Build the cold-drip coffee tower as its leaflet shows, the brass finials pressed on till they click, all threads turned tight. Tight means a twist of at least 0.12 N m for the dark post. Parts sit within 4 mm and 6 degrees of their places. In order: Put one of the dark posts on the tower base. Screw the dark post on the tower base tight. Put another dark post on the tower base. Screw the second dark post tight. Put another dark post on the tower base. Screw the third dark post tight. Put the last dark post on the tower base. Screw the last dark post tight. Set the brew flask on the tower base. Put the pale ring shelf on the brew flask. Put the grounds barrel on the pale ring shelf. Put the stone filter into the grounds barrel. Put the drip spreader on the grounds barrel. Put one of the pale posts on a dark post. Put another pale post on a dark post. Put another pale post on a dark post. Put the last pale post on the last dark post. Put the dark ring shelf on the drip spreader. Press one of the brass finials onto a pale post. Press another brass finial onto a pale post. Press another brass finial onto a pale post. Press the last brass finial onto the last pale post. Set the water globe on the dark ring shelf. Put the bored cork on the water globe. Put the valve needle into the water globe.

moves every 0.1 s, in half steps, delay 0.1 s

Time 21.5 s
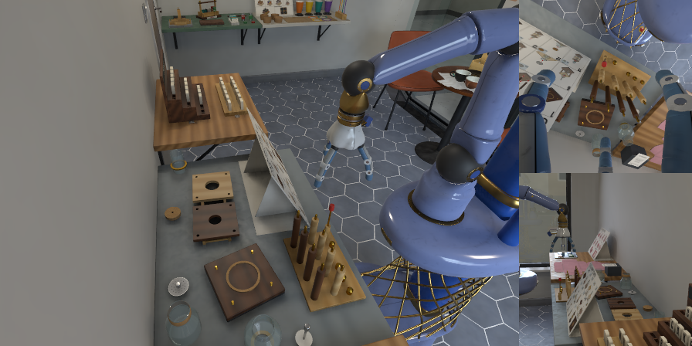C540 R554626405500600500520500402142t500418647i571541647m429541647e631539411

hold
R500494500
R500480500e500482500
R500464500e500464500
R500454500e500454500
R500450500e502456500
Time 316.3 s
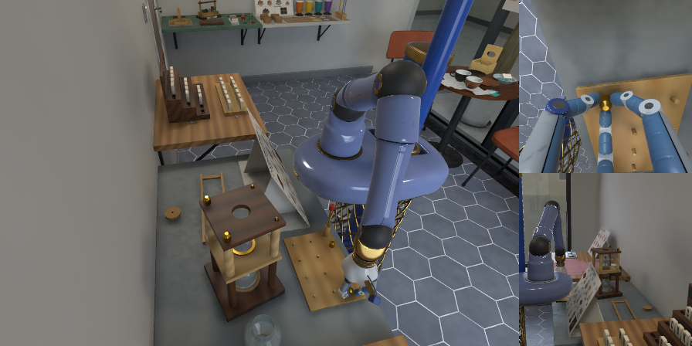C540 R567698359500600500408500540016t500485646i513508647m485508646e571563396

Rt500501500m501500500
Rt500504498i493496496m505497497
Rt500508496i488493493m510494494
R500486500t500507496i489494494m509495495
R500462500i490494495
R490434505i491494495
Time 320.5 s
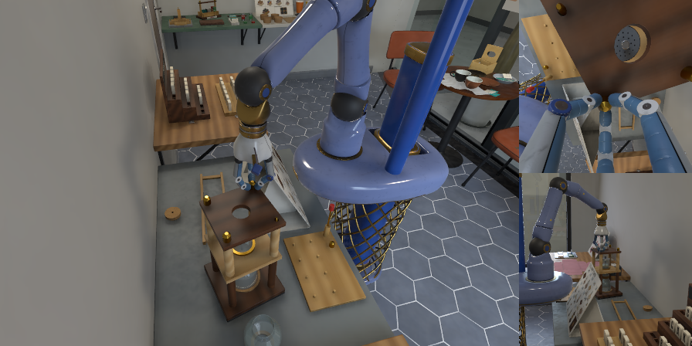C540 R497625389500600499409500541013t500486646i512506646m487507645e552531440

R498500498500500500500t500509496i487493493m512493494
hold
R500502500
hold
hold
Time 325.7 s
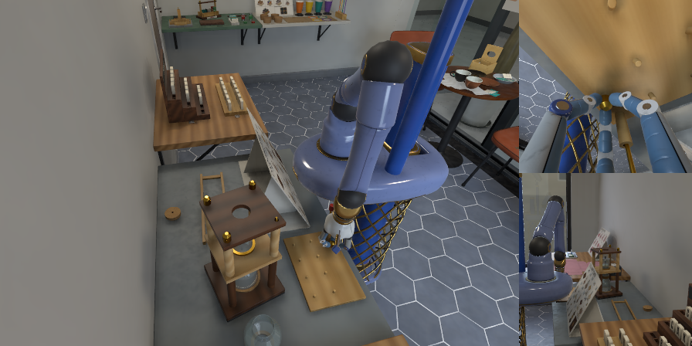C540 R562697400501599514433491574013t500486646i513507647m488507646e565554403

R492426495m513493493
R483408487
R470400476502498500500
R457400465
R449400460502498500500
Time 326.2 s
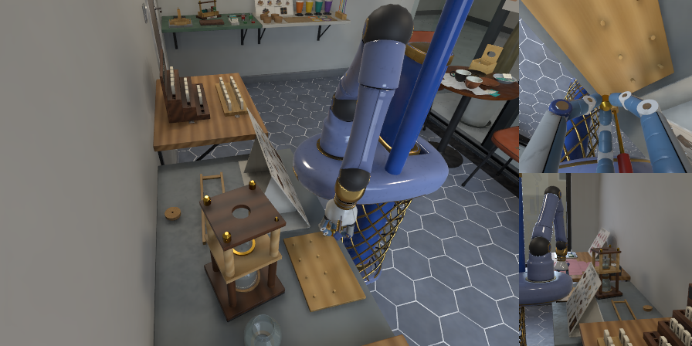C540 R558675396501599513433491573013t500486646i513507646m488507646e565538421

R445402458500498500500
R445402458500496500500
R444402456
R442404454502498502500
R440408452502498502500
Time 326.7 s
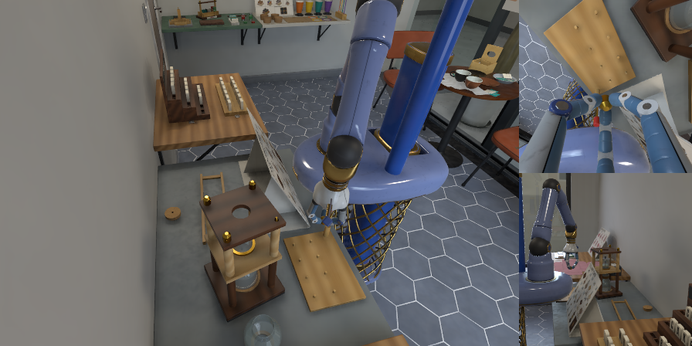C540 R543649385501599513431492572013t500486646i513507646m488507646e563532433

R438412451502496500500
R436414449502496500500
R430418449500496500500
R424422448500494500500
R420432450500494502500
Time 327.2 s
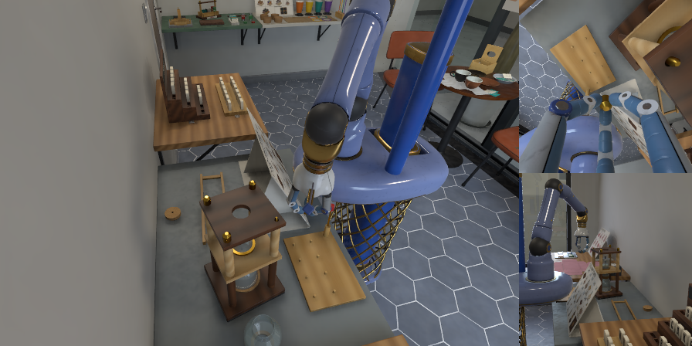C540 R526626372501599513428491569013t500486646i513507646m488507646e558534430

R422446454500496502500
R441476466500496500500
R464506479
R483512489
R496506496500500502500
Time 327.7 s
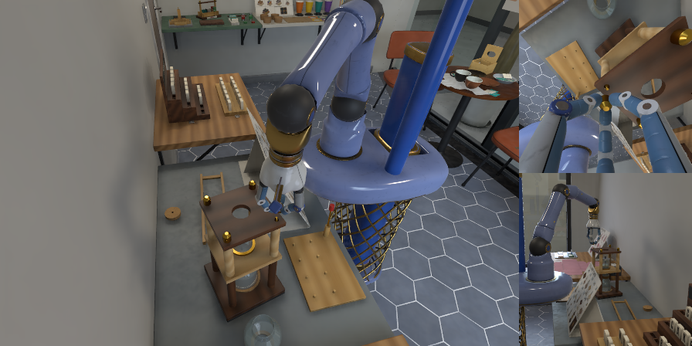C540 R512619363501599514426491566013t500486646i513507646m488507646e552540422

hold
R500500500
Rm512492493
R500504500
R500508498498500500500
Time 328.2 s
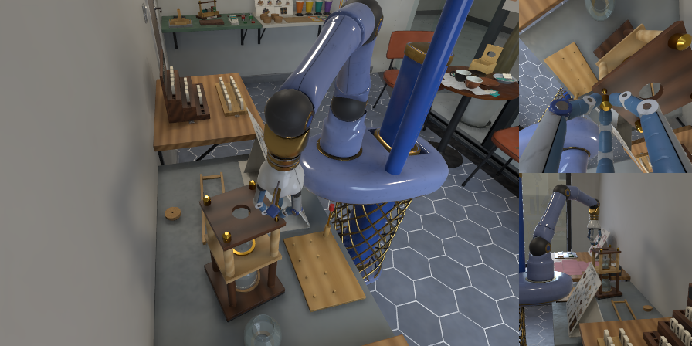C540 R511619362500599514426491566013t500486646i513507646m488507646e552540422

R500510496
R500510498
R500512500
R500512500
R500510500
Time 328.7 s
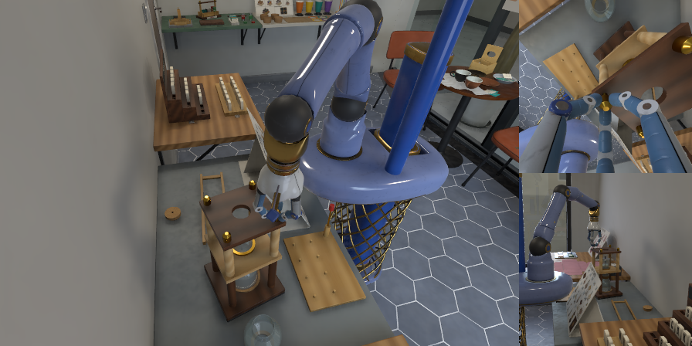C540 R511622362500599513426491567013t500486646i513507646m488507646e551540421

R500510502
R500510502
R500512500
R500512500
R500514500
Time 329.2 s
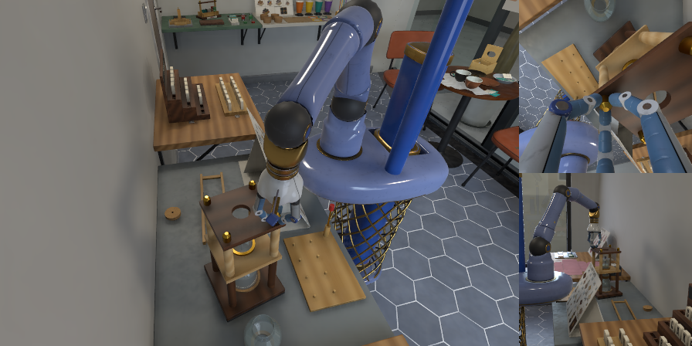C540 R511625362500599513426491567012t500486646i512507646m487507646e551540421

R500518500
R500518500
R498500498500500500500
hold
hold
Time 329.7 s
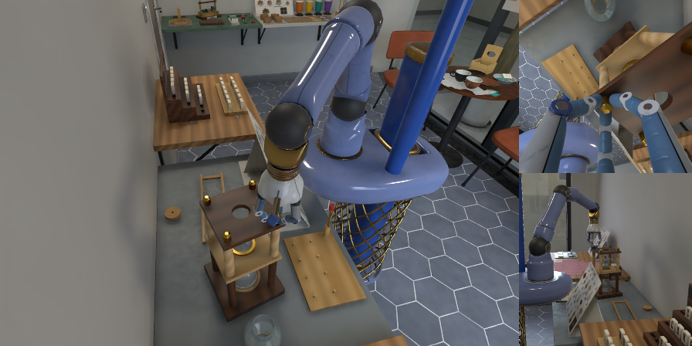C540 R511625362500599512426491567013t500487646i512508646m487507646e551540421

hold
hold
R500502500
Rt500508496i490494494m511494494
R500500502488500499500t500503499i496498498m504498498
R498498502478500500500t500499500i501500500m499500500
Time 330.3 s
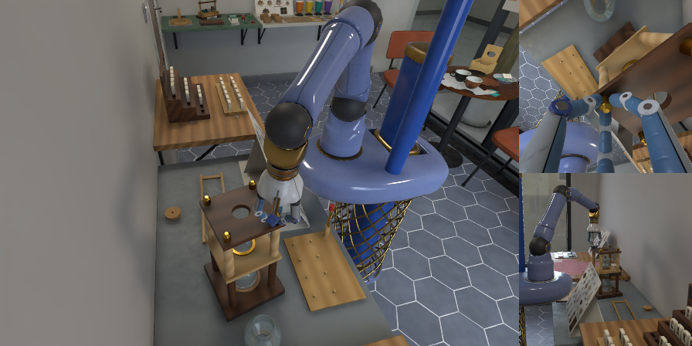C540 R511625362500599512426492567013t500487646i512508646m487508646e552539423

R498498504480500500500t500499500i501500500m499500500
Rt500498500i501501500m498501500
R500492500t500498500i502501500m498501500
R500480502t500496500i503502500m497502500
R500474504
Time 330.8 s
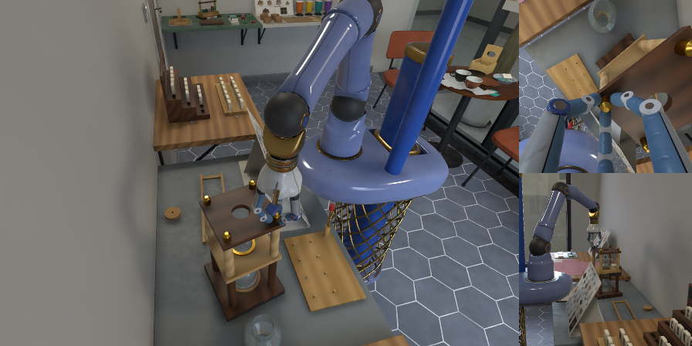C540 R511623362500600501426499567019t500484646i515509646m484509646e553536427

R500474502t500497500
R500482500t500498500
Ri501500500
Rt500499500i501500500
Rt500502500i499499500m501499500
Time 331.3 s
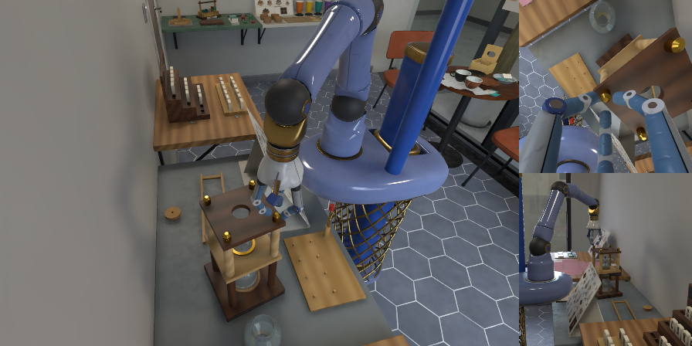C540 R511619362500600501426499567025t500480646i517510646m482510646e553536428

Rt500504500i496497500m504498500
Rt500504500
Rt500504500i496497500m504498500
Rt500504500i496498500m504498500
Rt500504500i496498500m504498500
Rt500504500i496498500m504498500
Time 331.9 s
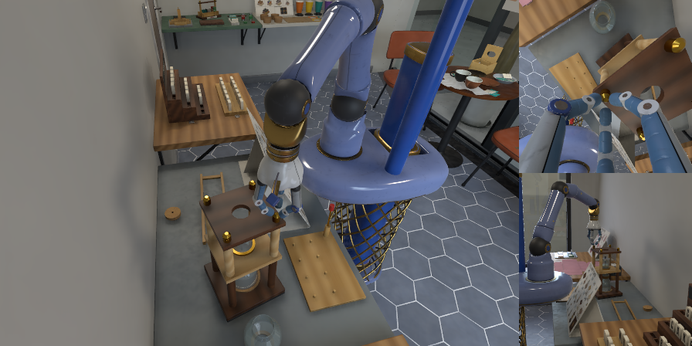C540 R511619362500600501426499567012t500486646i512507647m488507647e553536428

Rt500501500i498499499m502499499
Rt500505498i493496497m506496497
Rt500501500i499499500m501499500
Rt500504499i495497498m505497498
Rt500506497i492495495m508495495
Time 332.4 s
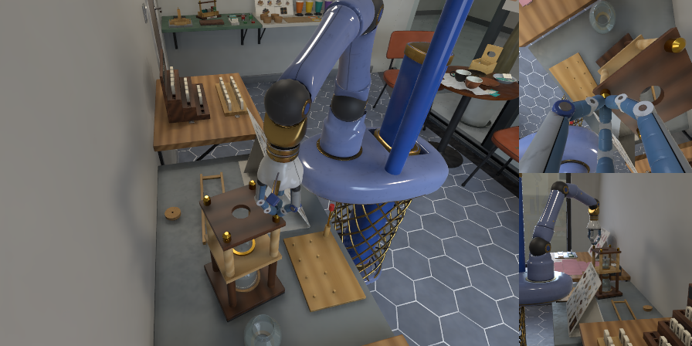C540 R511619362500600501426499567000t500492645i506503645m493503644e553536428

Rt500499500i500501500m499500500
Rt500501500i498499500m501499500
Rt500498501i501501501m498502501
Rt500503499i496498498m503499498
Rt500500501i502501501m499501501
Rt500500501
R500504500t500499501
R500508500
R500512502
R500512502
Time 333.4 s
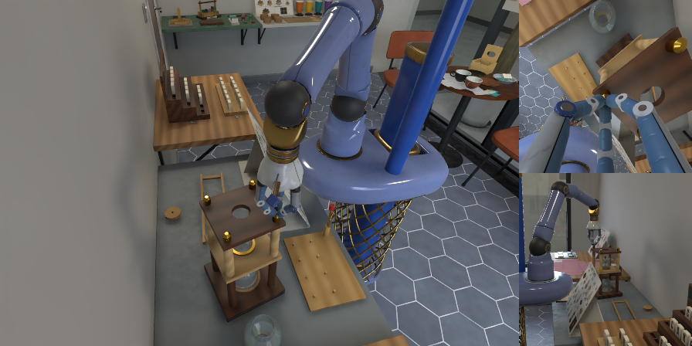C540 R511620362500600501426499567004t500490647i508505647m491505646e553536428

R500512500500500498500
R500514500
R500518500
R500518502
hold
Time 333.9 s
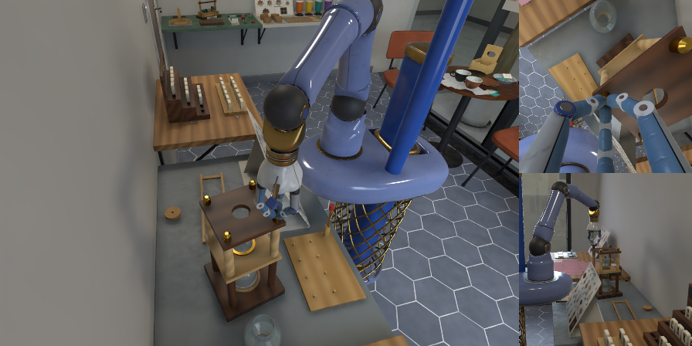C540 R511622362500600500426500567004t500490646i509505646m491505646e552536428

R498516500i499500500m501500501
hold
Rt500499501
R500500500
hold
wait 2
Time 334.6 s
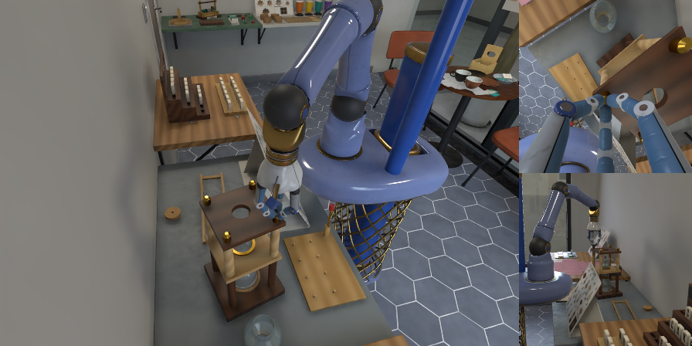C540 R511621362501600501426500567005t500490647i509505647m491505647e552536428

R498504500m501499500
hold
R500502500t500494500i503502500m496502500
R500500500500498500500t500487500i509506500m490506499
R500498500t500484499i512508500m487508499
Rt500492500i509506500
R500486498t500499500i504502500m496502500
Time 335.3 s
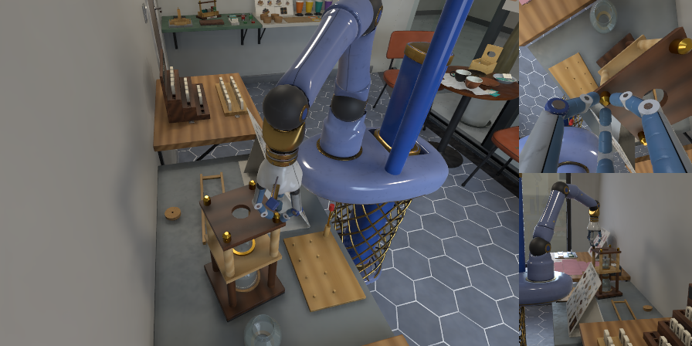C540 R511621362501600501425500567027t500477646i517511646m482510646e552536428

R499468490
R499470466500502500500t500495500i506503500m495502500
R500496426t500488500i510506500m490506500
R500536402t500483500i514508500m486508500
R505572407i511506500
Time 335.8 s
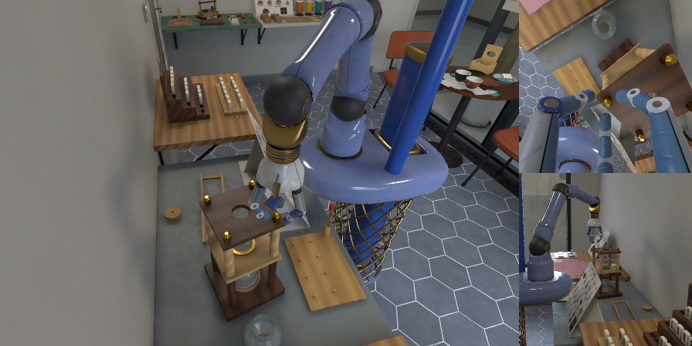C540 R511618352501600501426500567044t500470647i526515647m474515646e550543418

R506592423498500502500
R501600432
R491606435
R477608442
R472610450
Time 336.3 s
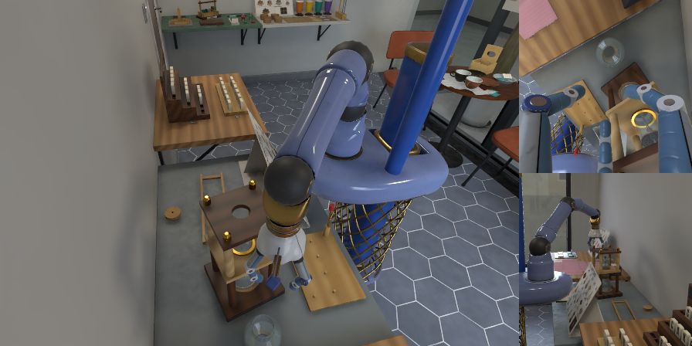C540 R510642332500600502426499567064t500460647i534520647m466520646e544564401

R473610460
R478600472
R487578485
R496550496
R500524500
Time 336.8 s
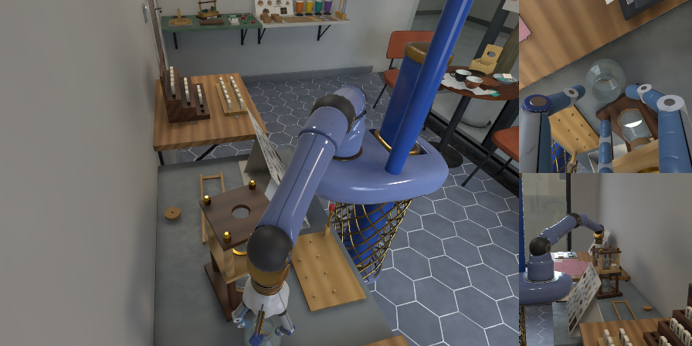C540 R505667324501600501426500567064t500460647i534520647m465520646e540582393

hold
hold
hold
R498514498
R498530498
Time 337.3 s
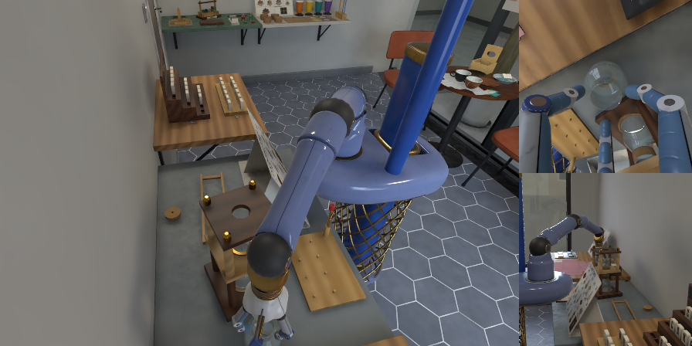C540 R505669324500600500426500567064t500460647i534520647m465520646e539583393

R498534498
R500528500498498500500t500503500i498499500m502499500
R500516502t500505500i496497500m504498500
Rt500505500
R500500500t500506500i496497500m504498500
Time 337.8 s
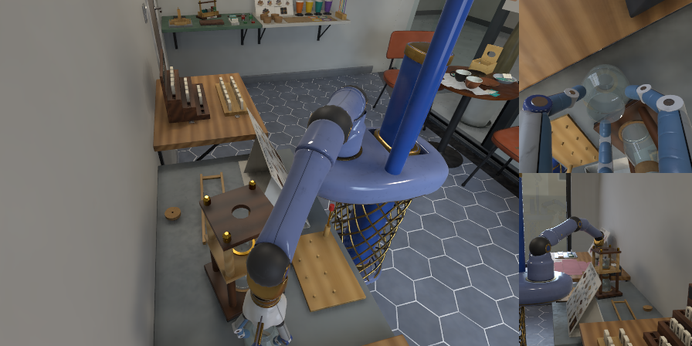C540 R504676324500600500426500567059t500463647i532519647m468519646e539586392

Rt500505500i496498500m504498500
Rt500505500i496498500m504498500
R500498500t500506500i496498500m504498500
Rt500501500i499500500m500500501
Rt500509497i489494496m510494497
Rt500516493i479488491m521488491
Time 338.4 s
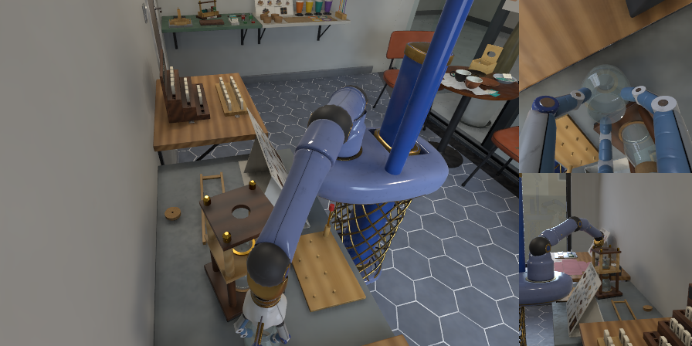C540 R505676324500600500426500567047t500470647i527516646m472517647e539586392

R500496500t500523490i472484486m528483485
R500474500i474484486m527484486
R500446500t500521491
R502416504
R506394506i474485487
R511382509
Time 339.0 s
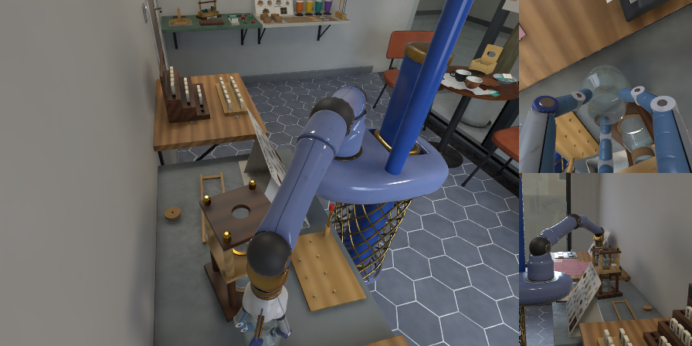C540 R505663324500600499426500567045t500471646i527515646m473516646e540577395

R513378513
R513378515502502500500
R511378517
R504380524
R494382533
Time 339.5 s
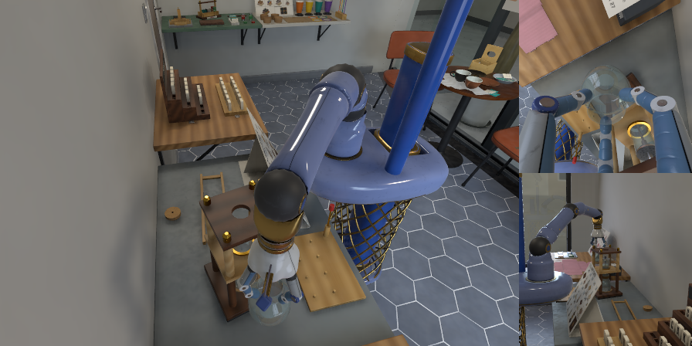C540 R508631328500600499426500567045t500471646i527515646m473516646e544563402

R483386541
R476390548
R466394555i474486487
R461404563
R458422579
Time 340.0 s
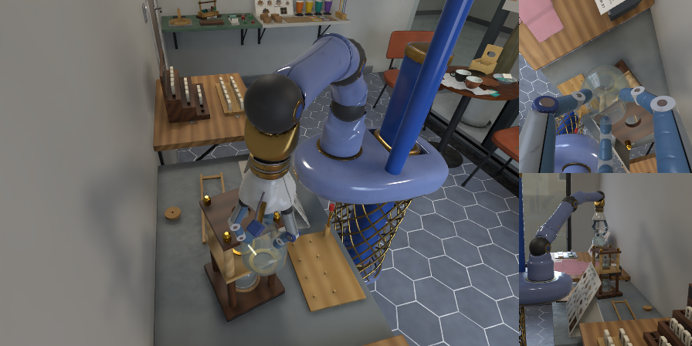C540 R502602340500600499426500567045t500471646i526515646m473516646e542553410

R457444596
R460468605
R466492603
R478514576
R487526543
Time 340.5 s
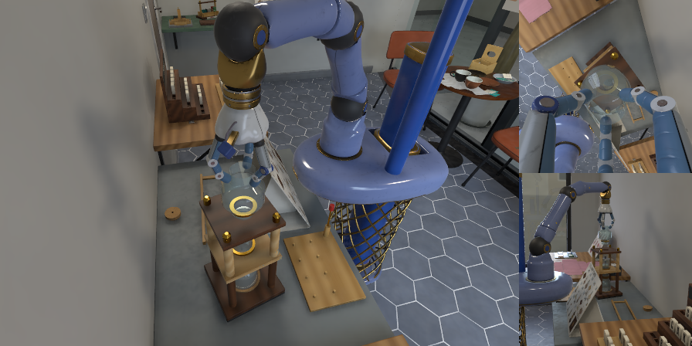C540 R492593365500600499426500567045t500471646i526515646m473516646e544539428

R493520515
hold
R500498502
hold
hold
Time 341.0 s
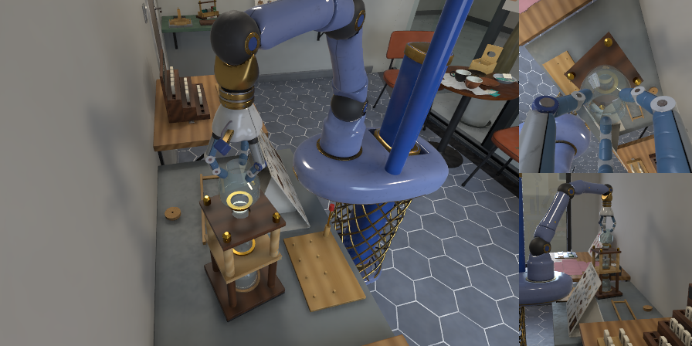C540 R491597368500600500426500567045t500471646i526515646m473516646e544538429

R502504500
R502508500502500500500
R502510500
R500510500t500520492i473487487m527483486
R500510500
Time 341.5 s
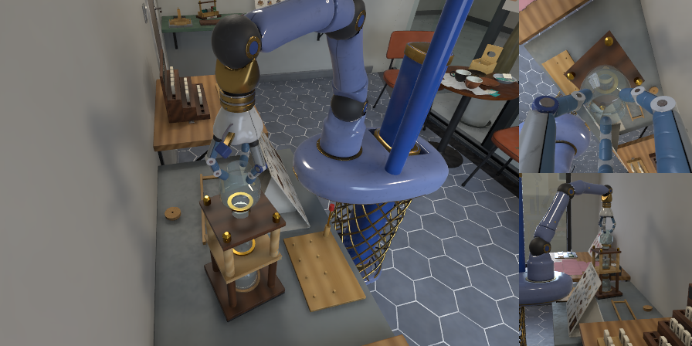C540 R491599368500600501426499567045t500471646i526515646m473516646e544538429

R500510500
R500510500
R500510502
R500510502
R500508500
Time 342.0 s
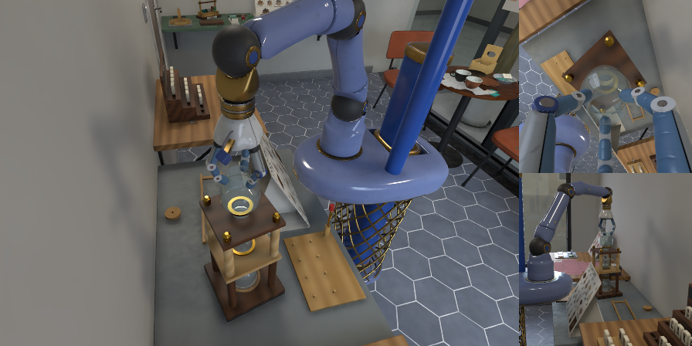C540 R491602368500600501426499567045t500471646i526516646m472516646e544538429

R500508500
R502510500
R502510502i474485487m528485486
R500510502
R500508500
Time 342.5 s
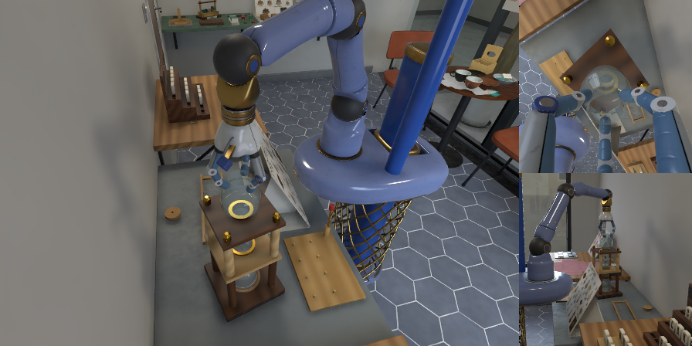C540 R491605368500600501426499567045t500471646i526516646m472516646e545538429

R500498500
hold
hold
hold
hold
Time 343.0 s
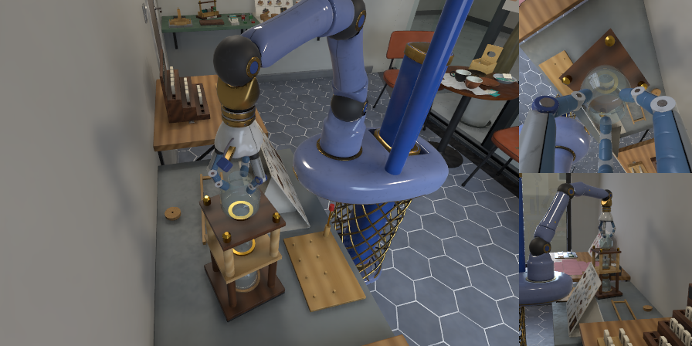C540 R491605368500600501426499567045t500471646i526515646m473516646e545538429

hold
R500498500500498500500t500518493i476487489m525486488
R500500500t500508497i489494496m512493496
Rt500499500i500500501m500500501
R500498500t500499500i501500500m499500500
R500496500t500499500i501501500m499501500
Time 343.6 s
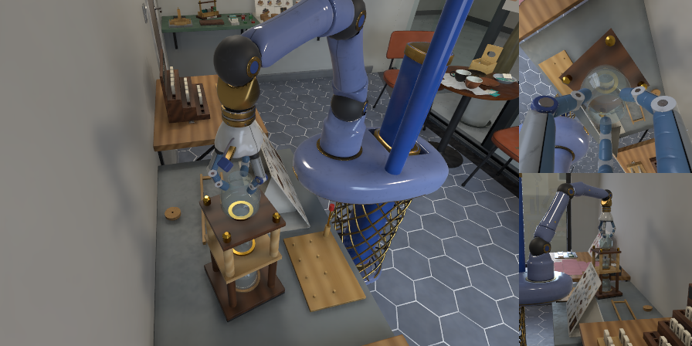C540 R491605368500600501425499566049t500469646i528516647m471517647e545538429

R500492500t500499499i501501499m499501499
R500476500t500497500i503502500m497502500
R496462504t500492500i506504500m494503500
R486456521500496500500i506503500
R471462544500490500500t500497500i502501500m499500500
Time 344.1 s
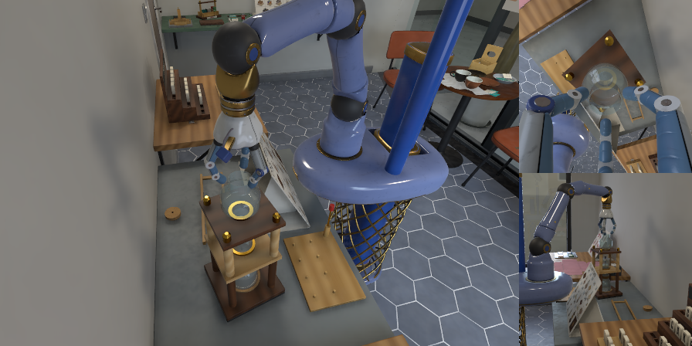C540 R490598370500600501425499566061t500462646i533519646m466520647e544538430

R455486572500482498500t500496500i504502500m498501500
R441514593502474498500
R433536595502472500500
R433552589502472500500
R436572575500474500500
